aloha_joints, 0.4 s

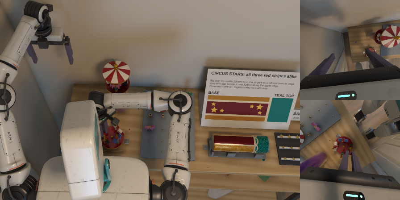R joints 99 9 -94 100 -82 85 44, 375 30 147, 0 0 -100, -72 69 0, 12. L joints 133 14 -132 44 -42 103 -160, 560 215 398, 0 0 -100, 0 -100 0, 128. Torso joints 333. Base. Camera -253 -147 1483, 51 -1 -86, 2 -100 3
[2.320, 0.238, -2.304, 0.762, -0.733, 1.794, -2.798, 1.00, 1.733, 0.158, -1.648, 1.743, -1.424, 1.492, 0.769, 0.10, 0.333, 0.000, 0.000, 0.000]

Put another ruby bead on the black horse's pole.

[2.320, 0.238, -2.304, 0.762, -0.733, 1.794, -2.798, 1.00, 1.722, 0.156, -1.658, 1.746, -1.436, 1.482, 0.771, 0.00, 0.333, 0.000, 0.000, 0.000]
